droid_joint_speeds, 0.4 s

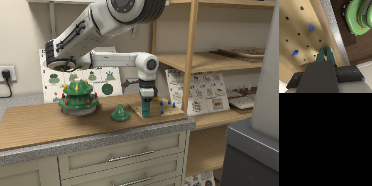R joints -27 64 110 117 -58 -86 19, 576 -203 42, 0 0 -100, -91 41 0, 12. Torso joints 594. Base. Camera -157 291 450, 80 -50 -34, -52 -85 2

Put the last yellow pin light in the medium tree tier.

[0.00, 0.03, -0.05, 0.05, -0.05, -0.05, -0.02, 0.90, 0.000, 0.000, 0.000, 0.000]
